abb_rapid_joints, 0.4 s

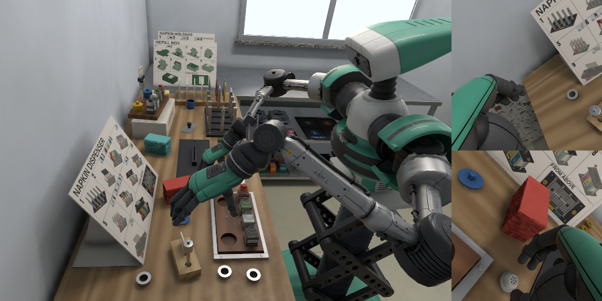R joints 83 52 -95 113 41 -60 66, 515 -130 52, -1 -1 -100, 99 17 -1, 33, tips 15 22 124, 24 71 126, 6 71 126, -10 40 66, -22 39 59. L joints 88 67 -58 101 71 -82 31, 559 321 303, 0 -1 -100, -100 0 0, 96, tips 15 12 123, 21 -106 124, 4 -106 125, -13 -107 122, -28 -104 102. Torso joints 237. Base. Camera 587 791 751, -11 -84 -53, -99 8 7
T_ROB_R: MoveAbsJ [82.6,52.0,-94.6,112.9,41.1,-59.5,65.5], vmax, fine, tool0;
T_ROB_R: g_MoveTo 33.2;
T_ROB_R: Set_thumb [14.8,22.5,124.3];
T_ROB_R: Set_index [24.3,70.6,125.5];
T_ROB_R: Set_middle [6.2,70.9,125.6];
T_ROB_R: Set_ring [-10.0,40.2,65.9];
T_ROB_R: Set_little [-21.7,39.2,59.1];
T_ROB_L: MoveAbsJ [87.7,66.8,-57.5,101.5,71.2,-81.7,31.0], vmax, fine, tool0;
T_ROB_L: g_MoveTo 96.0;
T_ROB_L: Set_thumb [15.1,12.0,123.1];
T_ROB_L: Set_index [21.1,-105.7,124.2];
T_ROB_L: Set_middle [4.0,-106.2,125.3];
T_ROB_L: Set_ring [-12.5,-106.9,121.5];
T_ROB_L: Set_little [-28.1,-104.4,102.2];
Set_torso [237.3];
Set_base [0.0,0.0,0.0];

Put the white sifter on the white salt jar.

T_ROB_R: MoveAbsJ [82.1,52.0,-94.7,112.6,40.6,-59.1,65.7], vmax, fine, tool0;
T_ROB_R: g_MoveTo 33.4;
T_ROB_R: Set_thumb [14.7,22.6,124.3];
T_ROB_R: Set_ring [-10.1,40.2,65.6];
T_ROB_R: Set_little [-21.5,39.1,59.1];
T_ROB_L: MoveAbsJ [87.6,66.8,-57.6,101.5,71.2,-81.6,31.0], vmax, fine, tool0;
